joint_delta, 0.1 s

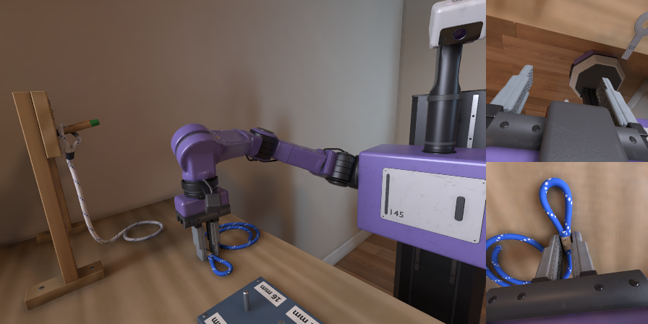R joints 119 36 69 69 73 117 -93, 598 -254 13, 1 0 -100, 99 -12 1, 17. L joints 168 -13 -33 88 52 -108 3, 443 364 155, 0 0 -100, 0 -100 0, 94. Torso joints 451. Base. Camera 805 132 284, -62 -75 -21, -76 65 -8

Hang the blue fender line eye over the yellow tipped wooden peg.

R500500500500500500500510 B500500500
